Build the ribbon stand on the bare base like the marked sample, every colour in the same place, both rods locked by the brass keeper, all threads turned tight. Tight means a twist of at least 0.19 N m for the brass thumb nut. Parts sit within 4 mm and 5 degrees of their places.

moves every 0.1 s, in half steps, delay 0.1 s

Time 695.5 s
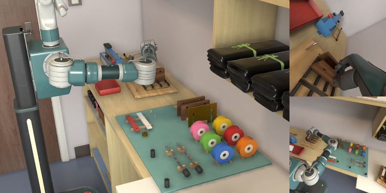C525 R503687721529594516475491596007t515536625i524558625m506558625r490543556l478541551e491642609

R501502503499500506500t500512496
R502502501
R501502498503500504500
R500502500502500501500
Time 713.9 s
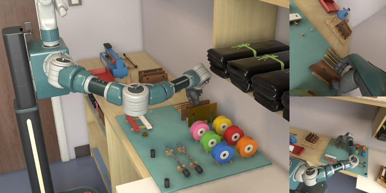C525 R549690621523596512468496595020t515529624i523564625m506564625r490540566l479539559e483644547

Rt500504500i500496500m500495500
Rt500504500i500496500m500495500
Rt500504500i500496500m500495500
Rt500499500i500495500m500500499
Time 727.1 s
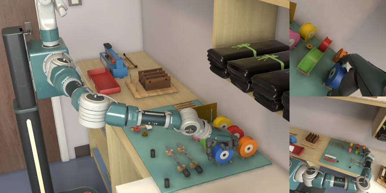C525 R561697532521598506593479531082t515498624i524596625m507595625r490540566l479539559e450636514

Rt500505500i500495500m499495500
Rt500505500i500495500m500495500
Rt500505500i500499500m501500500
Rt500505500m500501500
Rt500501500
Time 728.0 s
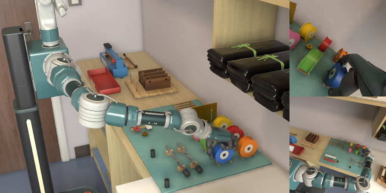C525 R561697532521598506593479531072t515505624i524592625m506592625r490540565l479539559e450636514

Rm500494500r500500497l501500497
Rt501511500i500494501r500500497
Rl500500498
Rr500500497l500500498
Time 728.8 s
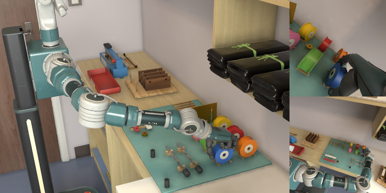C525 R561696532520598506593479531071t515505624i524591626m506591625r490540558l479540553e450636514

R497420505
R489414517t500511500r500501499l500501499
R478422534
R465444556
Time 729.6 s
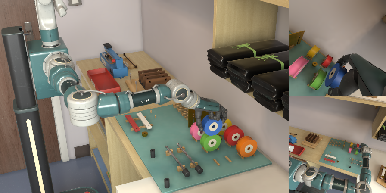C525 R552674549521598506593479531071t515505624i524591626m506591625r490543556l478542551e442632510

R445500595
R446500594
R448500595
R451498596500502500500
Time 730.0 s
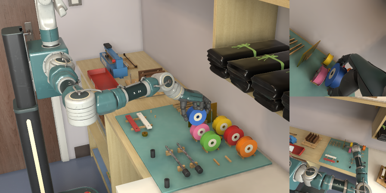C525 R540674569521598506593478531071t515505624i524591626m506591625r490543556l478542551e441632510

R456498601
R462498602e553508524
R468500603e562506532
R473498605e570504542
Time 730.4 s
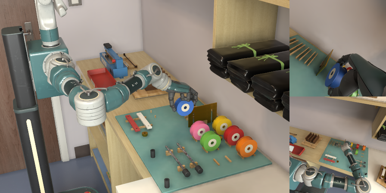C525 R531674591521598505593479530071t515505624i524591626m506591625r490543556l478542551e450634514

R478498605500502500500e577510555
R481498605e579512565
R482500605e577512570
R484500606e575508578
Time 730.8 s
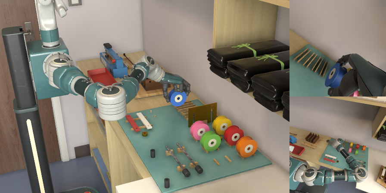C525 R527674614521598505593479529071t515505624i524591626m506591625r490543556l478542551e466635525

R484500606
R484498606500502500500
R484498606
R484500606
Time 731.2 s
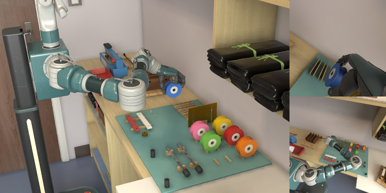C525 R524674637520598505594479528071t515505624i524591626m506591625r490543556l478542551e482637545

R484498606
R484498606501502498500e534498605
R484500606
R484500606
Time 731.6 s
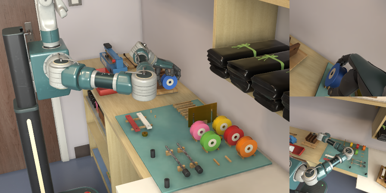C525 R521675660520598505594479527071t515505624i524591626m506591625r490543556l478542551e492638568

R484500606500500500500
R484498606500502500500e503498609
R484498606e496496606
R484498606e489494602
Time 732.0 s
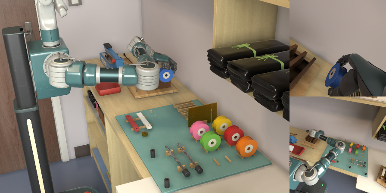C525 R518675684520598505594479527071t515505624i524591626m506591625r490543556l478542551e494639592

R484500606e482496603
R486498607e473498605
R484498606501502498500e465498604
R485498605e458494600
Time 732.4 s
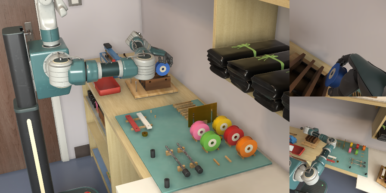C525 R515675707520598504594479526071t515505624i524591626m506591625r490543556l478542551e490638615

R486500598e453492597
R488502581
R491506554
R495506527
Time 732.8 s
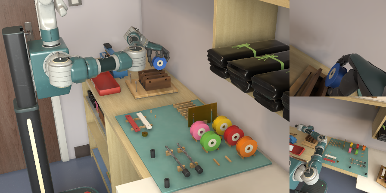C525 R512675728521598504594479525071t515505624i524591626m506591625r490543556l478542551e480636636

hold
hold
hold
hold
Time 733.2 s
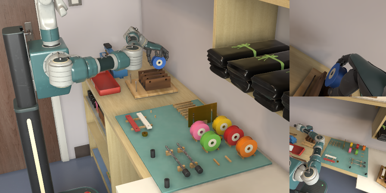C525 R512676731521598504594479525071t515505624i524591626m506591625r490543556l478542551e478637639

hold
hold
R499500497
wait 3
R501500498
R502504496501500503500
R502508496
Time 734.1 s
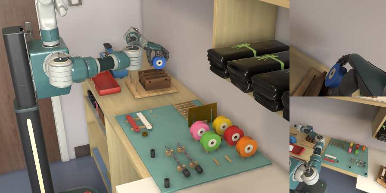C525 R512676731521598505594479525071t515505624i524591626m506591625r490543556l478542551e478637639

R501510498
R498510499
R498510499
R498510499
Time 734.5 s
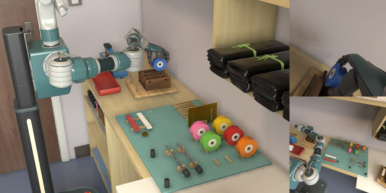C525 R512679731520598505595480525071t515505624i524591626m506591625r490543556l478542551e478638638

R498510499
R498510499
R498510499
R498510499
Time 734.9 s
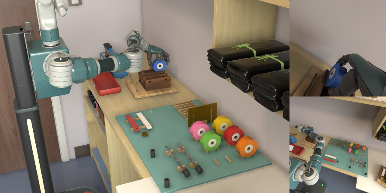C525 R512681731520598505595480525071t515505624i524591626m506591625r490543556l478542551e478640638

R498510499
R498510499
R498510499
R498510499
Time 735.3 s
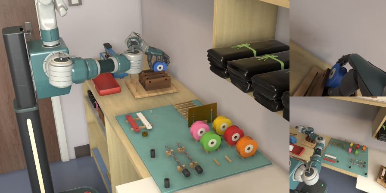C525 R512684731520598505595480525071t515505624i524591626m506591625r490543556l478542551e478641638

R496510498
R496510498
R498510499
R501510498
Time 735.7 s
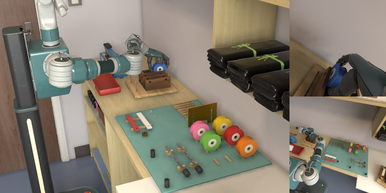C525 R512686731520598505595480525071t515505624i524591626m506591625r490543556l478542551e478642638

R498508499
R498508499
R498510499
R498512499
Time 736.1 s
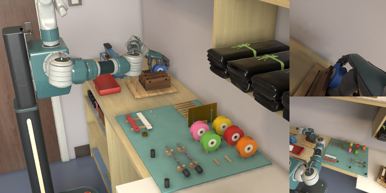C525 R512689731520598505595480525071t515505624i524591626m506591625r490543556l478542551e478644638

R498510499
R498510499
R498510499
hold
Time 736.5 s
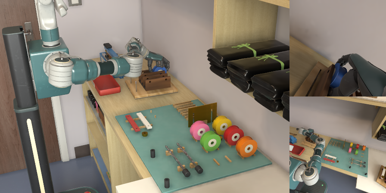C525 R512691731520598505595480525071t515505624i524591626m506591625r490543556l478542551e477645638

hold
R499500497t499509500i499495500m500495500
Rt500503500i500498500m500498500
Rt500499500i500501500m500501500
hold
Rt500499500i500502500m500502500
Rt500498500i500503500m500503500
Rt500497500i500503500m500503500
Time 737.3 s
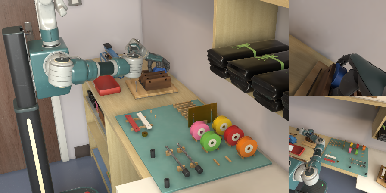C525 R512692731520598505595480525075t515503624i524593626m507593625r490543556l478542551e477646638

Rt500498500i500501500m500501500
R498496499t500498500r500500503l500500502
R494482499r500498506l501498505
R490464497t500498500i500501500m500501500r500499504l500499503e505476498
R491448491r500498505l501498505
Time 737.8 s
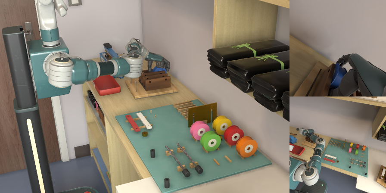C525 R512691731520598505595480525080t515500624i524594626m507595625r490543559l478541553e477645638

R496444482r500499504
R506462454r500498503
R517486421r500500502l500500502
R523498402r500500502e547502407
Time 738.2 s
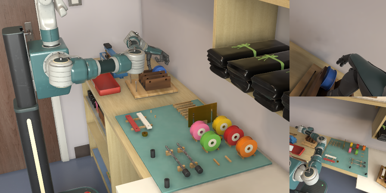C525 R512681726520598505594479525082t515498624i524595626m507596625r490540564l479539558e481640633

R523500397500498500500e543502398
R521498396e535500399
R523500397e527502397
R522500399e519504400
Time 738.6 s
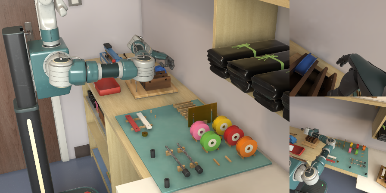C525 R517681704520598506594479526082t515498624i524595626m507596625r490540566l478539560e491640612

R522500399500498500500e512504396
R522500399e506498395
R524498400
R523500402497498501500
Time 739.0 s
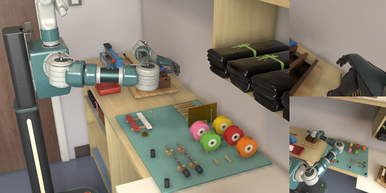C525 R523681682520598506594479527082t515498624i524595626m507596625r490540566l478539560e494641588

R521500401
R522500399e478496397
R522500399e472494401
R521498401500498500500e465492401
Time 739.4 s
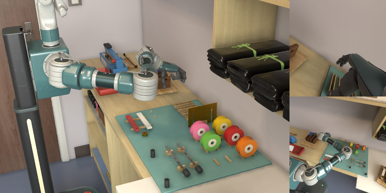C525 R528681662520598506594479528082t515498624i524595626m507596625r490540566l478539560e491640566

R521498401e459494405
R524500400e454492409
R524500400
R523498402500498500500
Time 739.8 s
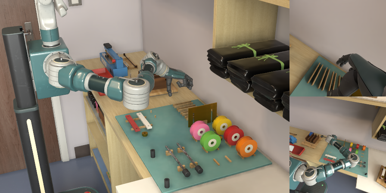C525 R534681637520598506593479529082t515498624i524595626m507596625r490540566l478539560e483639545

R521498401
R522500399
R524498400
R524498400498498499500
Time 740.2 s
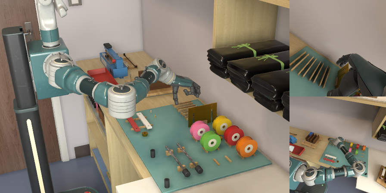C525 R539681615520598506593479530082t515498624i524595626m507596625r490540566l478539560e470638529

R521500401e445486454
R521500401e447486459
R524498400500498500500e451486464
R524498400
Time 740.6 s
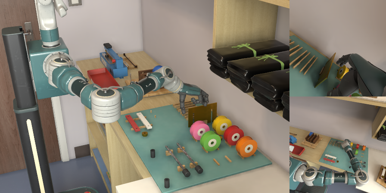C525 R545681593520598506593479531082t515498624i524595626m507596625r490540566l478539560e458635519

R522498399
R521500401
R522500404500498500500
R519512413
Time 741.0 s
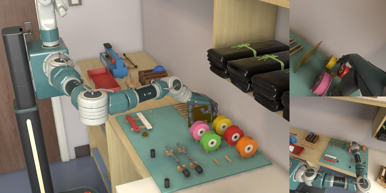C525 R550681570520598506593479531082t515498624i524595626m507596625r490540566l478539560e449633513

R517528428
R509538455
R502534483
R498522499
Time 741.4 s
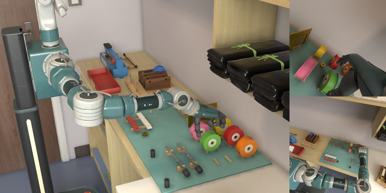C525 R554685555520598507592479532082t515498624i524595626m507596625r490540566l478539560e447634512

hold
hold
hold
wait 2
R496496504
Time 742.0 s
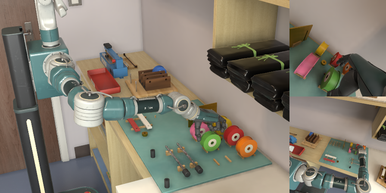C525 R554689554520598506592479532082t515498624i524595626m507596625r490540566l478539560e447634512

R495496506
hold
hold
hold
R500516500
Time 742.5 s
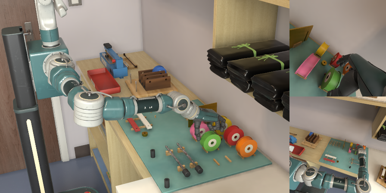C525 R554689554520598506592479532082t515498624i524595626m507596625r490540566l478539560e447634512

R500534500
R498538499
R498528499503500499500
R497516501
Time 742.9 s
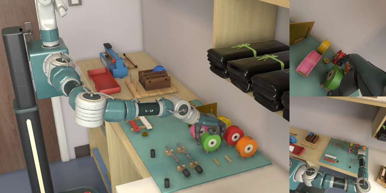C525 R554695554520598506592479532082t515498624i524595626m507596625r490540566l478539560e448635512

hold
hold
Rt500503500i500498500m500497500
Rt500505500i500496500m500495500
Rt500505500i500496500
